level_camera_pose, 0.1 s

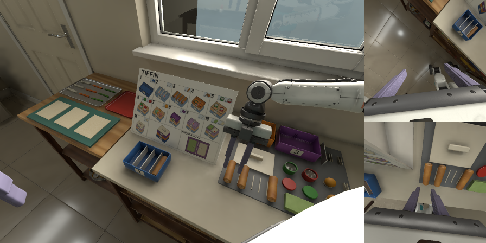R 172 492 292, -17 92 -35, 90 0 -44, 37. L -348 290 83, 0 100 0, 91 0 41, 128. Base. Head -24 44. Camera 584, 0 69 72, 100 0 0
R543623323483592465590500456037 L413572271500600500591500541128 B500500500 E500500

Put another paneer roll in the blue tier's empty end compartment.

R553625326480589459590500456037 E501500
